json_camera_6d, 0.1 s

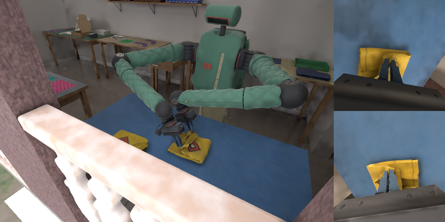R 66 176 911, 39 87 30, -77 13 62, 4. L 143 111 1011, 39 87 30, 77 -13 -62, 7. Base. Camera 725, 1 -83 -56
{"right": {"position": [0.066, 0.176, 0.911], "rotation": [-0.505, 0.474, -0.722, -0.771, 0.127, 0.623], "gripper": 0.004}, "left": {"position": [0.143, 0.111, 1.011], "rotation": [0.504, -0.477, 0.720, 0.771, -0.128, -0.624], "gripper": 0.007}, "base": [0.000, 0.000, 0.000]}

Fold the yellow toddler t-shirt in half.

{"right": {"position": [0.061, 0.189, 0.923], "rotation": [-0.505, 0.479, -0.718, -0.759, 0.149, 0.633], "gripper": 0.004}, "left": {"position": [0.139, 0.124, 1.023], "rotation": [0.504, -0.475, 0.722, 0.760, -0.153, -0.631], "gripper": 0.006}, "base": [0.000, 0.000, 0.000]}
